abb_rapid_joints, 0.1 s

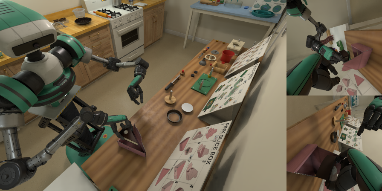R joints 42 48 -44 125 32 -67 -17, 515 -133 1016, 59 -31 -75, 47 88 0, 30, tips 16 15 125, 15 77 125, 6 44 65, -10 42 57, -22 41 52. L joints 50 29 -31 92 100 -74 -121, 539 20 1092, 61 -64 -48, 73 69 1, 0, tips 15 -37 125, 16 -57 126, 6 -44 74, -10 -40 66, -21 -39 60. Torso joints 302. Base. Camera 701 -445 1658, -20 66 -72, 96 27 -2
T_ROB_R: MoveAbsJ [42.4,48.0,-43.8,125.3,31.9,-67.0,-16.6], vmax, fine, tool0;
T_ROB_R: g_MoveTo 30.3;
T_ROB_R: Set_thumb [16.2,15.2,124.7];
T_ROB_R: Set_index [15.4,76.5,125.0];
T_ROB_R: Set_middle [6.1,44.4,64.5];
T_ROB_R: Set_ring [-10.1,42.2,57.5];
T_ROB_R: Set_little [-21.6,41.1,51.8];
T_ROB_L: MoveAbsJ [50.3,29.0,-30.5,92.5,100.3,-73.9,-121.1], vmax, fine, tool0;
T_ROB_L: g_MoveTo 0.0;
T_ROB_L: Set_thumb [15.3,-36.7,124.5];
T_ROB_L: Set_index [15.9,-57.1,125.6];
T_ROB_L: Set_middle [6.3,-43.7,74.2];
T_ROB_L: Set_ring [-9.8,-40.1,66.1];
T_ROB_L: Set_little [-21.5,-39.0,59.6];
Set_torso [301.6];
Set_base [0.0,0.0,0.0];

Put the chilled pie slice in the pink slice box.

T_ROB_R: MoveAbsJ [38.6,47.6,-45.7,123.5,27.1,-62.8,-15.8], vmax, fine, tool0;
T_ROB_R: g_MoveTo 15.5;
T_ROB_R: Set_thumb [15.7,21.4,123.6];
T_ROB_R: Set_index [15.8,70.2,124.3];
T_ROB_R: Set_middle [6.1,44.5,64.5];
T_ROB_R: Set_ring [-10.4,41.6,57.3];
T_ROB_R: Set_little [-21.1,40.7,52.0];
T_ROB_L: MoveAbsJ [50.3,29.0,-30.5,92.5,100.3,-73.8,-121.1], vmax, fine, tool0;
T_ROB_L: Set_thumb [15.6,-36.7,124.5];
T_ROB_L: Set_index [15.8,-57.7,125.6];
T_ROB_L: Set_middle [6.2,-43.7,73.9];
T_ROB_L: Set_little [-21.3,-39.1,59.7];
Set_base [-0.1,-0.2,0.0];
